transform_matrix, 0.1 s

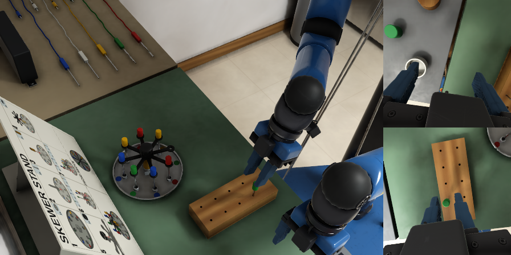R 501 7 124, 38 -1 -93, -4 -100 0, 26. L 564 200 130, 18 0 -98, 0 -100 0, 94. Base. Camera 970 361 954, -40 -50 -77, -80 59 3
right matrix: 0.926 -0.036 0.376 0.501 -0.033 -0.999 -0.015 0.007 0.376 0.001 -0.926 0.124; gripper: 0.026
left matrix: 0.984 0.001 0.177 0.564 0.001 -1.000 -0.003 0.200 0.177 0.003 -0.984 0.130; gripper: 0.094
base: 0.000 0.000 0.000

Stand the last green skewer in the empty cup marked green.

right matrix: 0.928 -0.033 0.370 0.500 -0.031 -0.999 -0.011 0.009 0.371 -0.001 -0.929 0.123
left matrix: 0.984 0.000 0.177 0.564 0.001 -1.000 -0.003 0.200 0.177 0.003 -0.984 0.130
